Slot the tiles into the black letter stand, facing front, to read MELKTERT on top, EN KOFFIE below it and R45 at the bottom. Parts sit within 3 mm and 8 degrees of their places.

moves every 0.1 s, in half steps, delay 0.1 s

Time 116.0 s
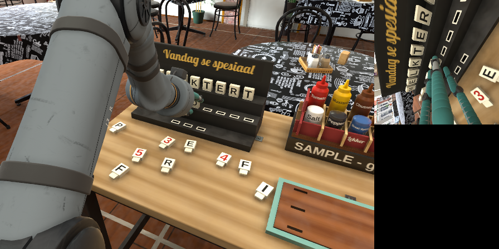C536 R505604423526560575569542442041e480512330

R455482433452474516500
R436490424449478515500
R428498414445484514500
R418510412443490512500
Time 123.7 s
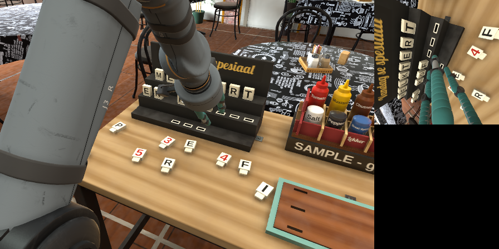C536 R522602402523581554563530428044e489504320

R555530408461492515500e557526478
R557536419459492515500e554532504
R553540430459494515500
R544540447461494515500
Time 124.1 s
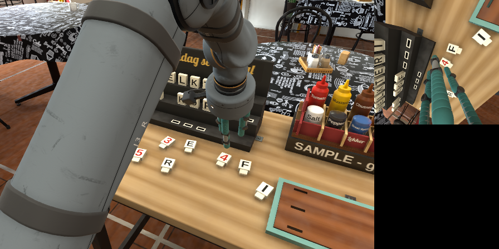C536 R534608383511595529564516425044e501511319

R534538459463494512500
R523536474470496509500
R515532484477498506500
R507524493485498503500
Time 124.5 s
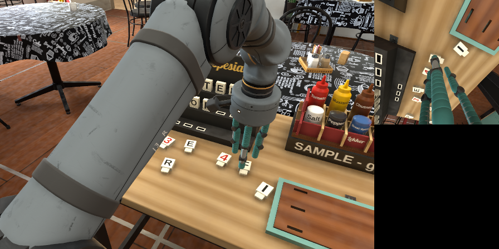C536 R541616375501600505566503425044e507524328

R502516498492500501500
hold
R500504502
hold
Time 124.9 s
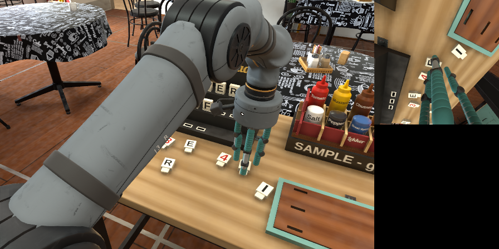C536 R541619375500600500566500425044e507527331

hold
hold
R500510500500498500500
R500522498
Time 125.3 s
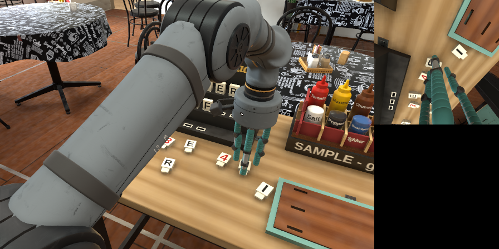C536 R541620375500600500566500425044e507527331

R500524498
R500518500500500500491
hold
R500502502
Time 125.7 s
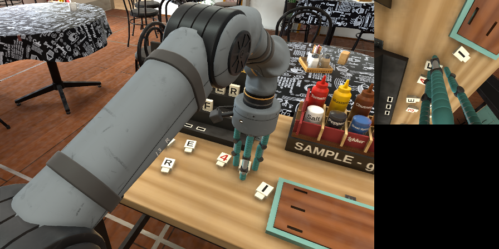C536 R541624374500600500566500425037e508529332

hold
R500498500500500500490
R498488498
R493476493
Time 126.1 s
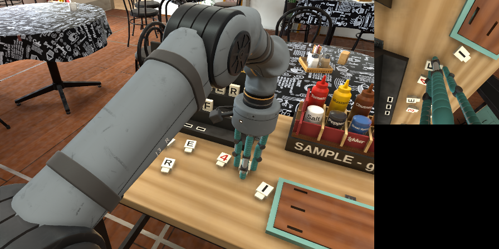C536 R541623374500600500566500425036e508528331

R471472470
R449476446
R432486427
R425498421
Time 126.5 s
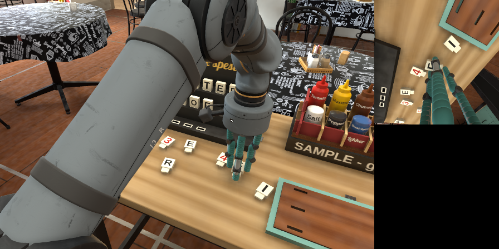C536 R531618364501600501567500425035e502514323

R435512431
R452522449
R475528471
R490526490498500502510
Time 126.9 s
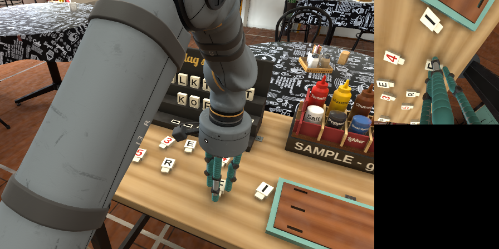C536 R520622353500600500566500425035e498508317

R498514498500500502509
R500504500
R500500500500500500500
R500500500498500500500
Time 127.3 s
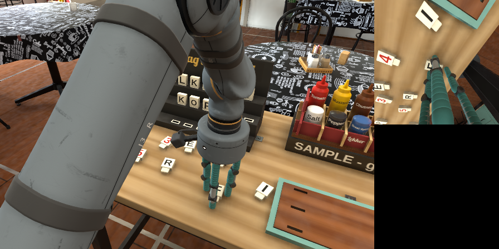C536 R520624353500600500566500425044e499509318

R500498502493500503500
R499496504485500505500
R503494509476500508500
R504492513468500508500
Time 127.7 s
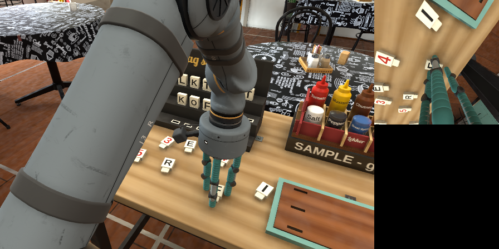C536 R520623354496599490567495426044e499513323

R505494517466498510500
R507498518466498510500
R505500515468500508500
R504500513472500507500
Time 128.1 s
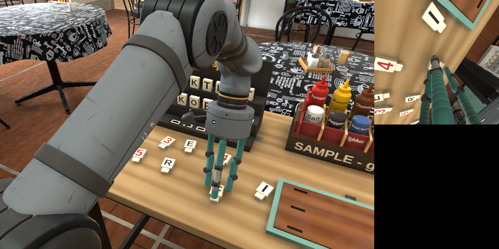C536 R522622357488593465568482429044e501530338

R501502508479500504500
R499502504487500502500
R500502500494500501500
hold
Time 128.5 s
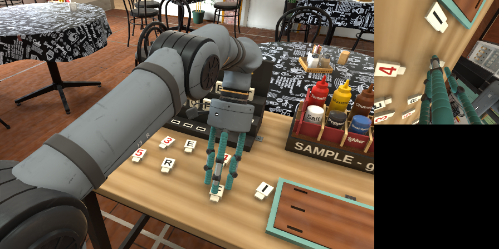C536 R522622359485588456568477431044e500542345

R502500500
hold
hold
R500500500500500500491
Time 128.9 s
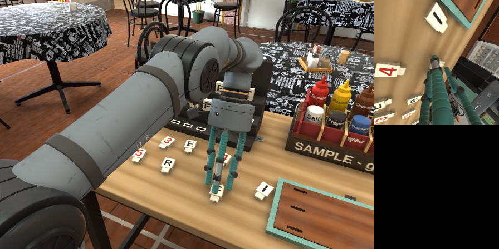C536 R522622359485588456568477431044e500543345

hold
hold
hold
R500500500500500500490
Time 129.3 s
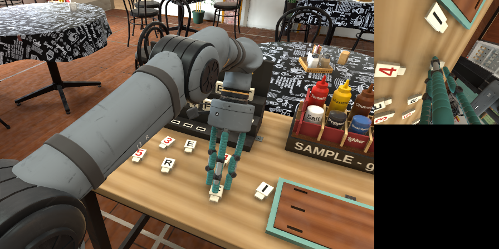C536 R522622359485588456568477431037e500543345

R500492500504500499500
R500482502511500496500
R500468510524500490500
R498458522539504485500
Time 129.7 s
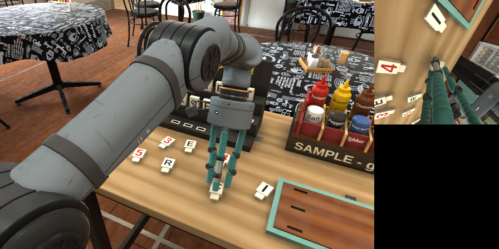C536 R522619360489593464568480429035e500531340

R495446540550506483500
R496440556554506483500e477402415
R496440577554504481500
R500442589556504482500
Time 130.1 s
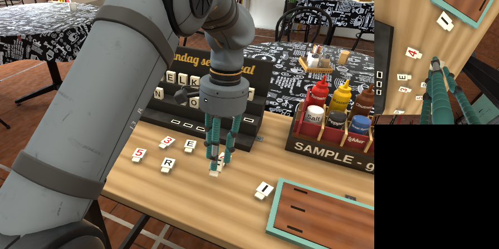C536 R521606372503600502563500422035e494509324

R502448600556504482500
R504456602554504481500
R510464605555504479500
R514472602555504479500
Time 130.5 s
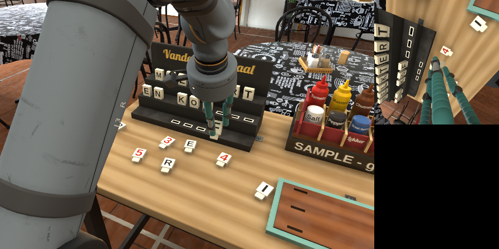C536 R522596394518590541562522424035e488502317

R512484579544502483500
R509494550530500489500
R506500536524500492500
R505502531522500492500
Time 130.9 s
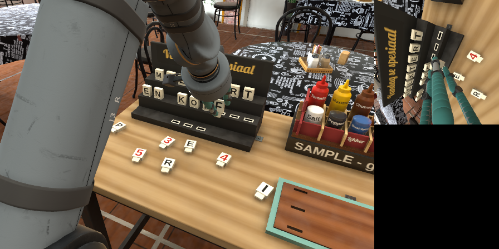C536 R524594406526574562563536431035e486501320

R506502534520502489500
R512508537524502488500
R517516542533504486500
R518518536533504488500
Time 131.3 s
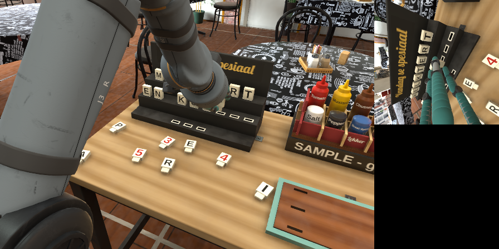C536 R526595414533558575565543438035e486505329

R512516524522502490500
R504512511513500494500
R500510502
R500510500
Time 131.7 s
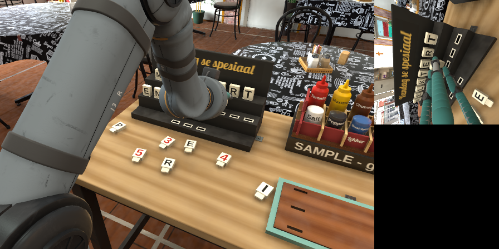C536 R527598417536547581567547443035e488512334

hold
hold
R500502500
hold
